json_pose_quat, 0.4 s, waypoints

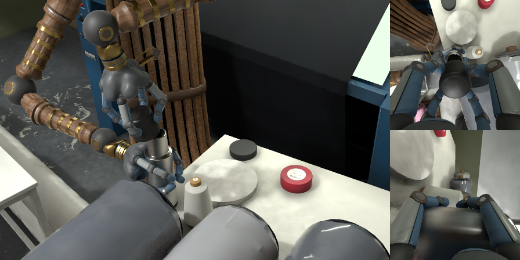R 666 -67 129, 71 69 -15, 56 -44 70, 38, tips 0 -32 174, 20 -3 170, -3 26 171, -24 2 171. L 649 -139 340, -10 20 -97, 34 93 16, 70, tips 0 44 178, 44 -1 178, 0 -46 178, -46 0 178. Camera 1744 -166 1011, -82 13 -55, 20 98 -8
{"right": {"position": [0.666, -0.067, 0.129], "rotation": [0.007, 0.540, 0.530, 0.654], "gripper": 0.038, "thumb": [0.000, -0.032, 0.174], "index": [0.020, -0.003, 0.170], "middle": [-0.003, 0.026, 0.171], "ring": [-0.024, 0.002, 0.171]}, "left": {"position": [0.649, -0.139, 0.340], "rotation": [0.067, -0.167, -0.979, -0.092], "gripper": 0.070, "thumb": [0.000, 0.044, 0.178], "index": [0.044, -0.001, 0.178], "middle": [0.000, -0.046, 0.178], "ring": [-0.046, 0.000, 0.178]}}

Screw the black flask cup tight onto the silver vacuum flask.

{"right": {"position": [0.667, -0.066, 0.127], "gripper": 0.023, "thumb": [-0.001, -0.010, 0.162], "index": [0.008, 0.005, 0.165], "middle": [0.007, 0.016, 0.167], "ring": [-0.003, -0.018, 0.159]}, "left": {"position": [0.643, -0.131, 0.336], "rotation": [0.067, -0.163, -0.980, -0.092], "gripper": 0.056, "thumb": [0.000, 0.016, 0.165], "index": [0.003, 0.001, 0.157], "middle": [-0.002, -0.003, 0.156], "ring": [-0.003, -0.003, 0.156]}}
